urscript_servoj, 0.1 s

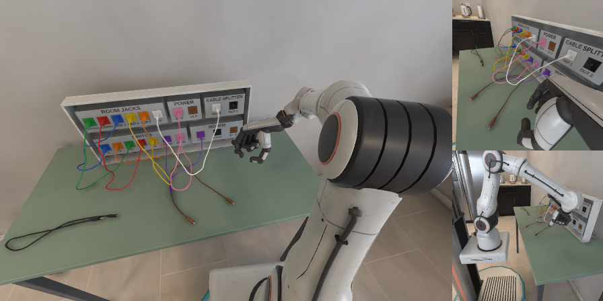R joints 19 11 107 17 90 -101, 503 23 131, -37 28 -89, 67 74 -4, 12, tips 24 43 155, 25 90 157, 9 62 105, -14 57 94, -30 55 84. Torso joints 390. Base. Camera 23 148 660, 71 -7 -70, -10 -100 0
servoj([0.3342, 0.1979, 1.8642, 0.2920, 1.5776, -1.7568])
rq_move(233)
set_thumb([0.024, 0.043, 0.155])
set_index([0.025, 0.090, 0.157])
set_middle([0.009, 0.062, 0.105])
set_ring([-0.014, 0.057, 0.094])
set_little([-0.030, 0.055, 0.084])
set_torso([0.390])
set_base([0.000, 0.000, 0.0000])

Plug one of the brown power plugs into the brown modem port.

servoj([0.3077, 0.2616, 1.8198, 0.2129, 1.6878, -1.9046])
rq_move(232)
set_little([-0.030, 0.056, 0.084])
